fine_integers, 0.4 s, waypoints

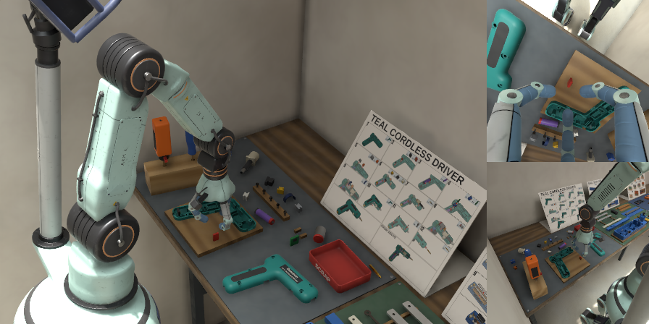R 281 66 88, 0 1 -100, 0 100 1, 42, tips 0 -29 140, 25 14 139, -25 15 139. Base. Camera -339 -1124 1263, 41 69 -59, 86 -51 0
28074,6559,8817,-14,31402,103,4207,0,-2924,13950,2492,1430,13934,-2527,1450,13945,0,0,0

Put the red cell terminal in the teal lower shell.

28053,6589,8824,-19,31405,97,14210,0,-8168,14657,7068,4134,14661,-7096,4068,14654,-6,-5,0
